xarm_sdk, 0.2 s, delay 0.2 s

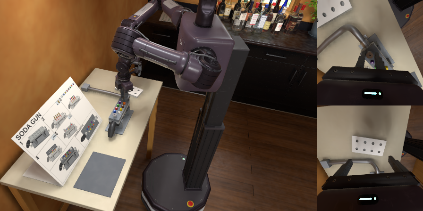R 366 -282 1017, 0 0 -100, -96 27 0, 110. L 388 -81 980, 0 0 -100, -54 84 0, 27. Base. Camera 314 929 1812, -9 -75 -66, -100 5 9
right.set_servo_cartesian([365.8, -282.3, 1016.6, -179.8, 0.2, -105.7])
right.set_gripper_position(848)
left.set_servo_cartesian([387.8, -80.8, 980.2, -179.8, 0.1, -147.6])
left.set_gripper_position(208)
base.move(0.0, 0.0, 0.0)

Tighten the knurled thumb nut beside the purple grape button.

right.set_servo_cartesian([366.1, -281.7, 1016.7, -179.8, 0.1, -105.8])
left.set_servo_cartesian([389.0, -79.9, 980.6, -180.0, 0.1, -96.6])
base.move(0.0, -0.1, 0.0)
